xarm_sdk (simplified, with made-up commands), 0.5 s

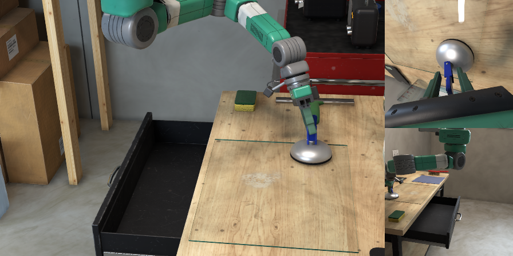R 503 -53 976, 31 -39 -87, -9 90 -44, 38. Base. Camera 451 -1635 1820, -15 87 -47, 99 16 -4
arm.set_servo_cartesian([502.5, -52.7, 976.5, -153.3, 14.0, -167.1])
arm.set_gripper_position(292)
base.move(0.0, 0.0, 0.0)

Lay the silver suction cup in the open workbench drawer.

arm.set_servo_cartesian([502.9, -51.3, 979.2, -161.0, 8.2, -140.6])
arm.set_gripper_position(570)
